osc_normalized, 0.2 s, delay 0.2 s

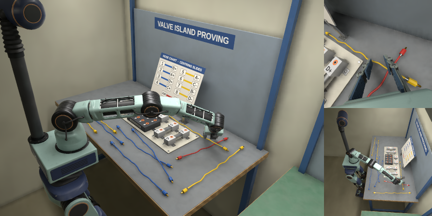R 750 -215 39, 46 46 -76, 71 -71 0, 42. Base. Camera -257 -981 899, 56 67 -48, 77 -63 2

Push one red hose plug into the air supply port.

[0.005, 0.003, -0.023, 0.000, 0.000, 0.000, 0.39, 0.000, 0.000, 0.000]
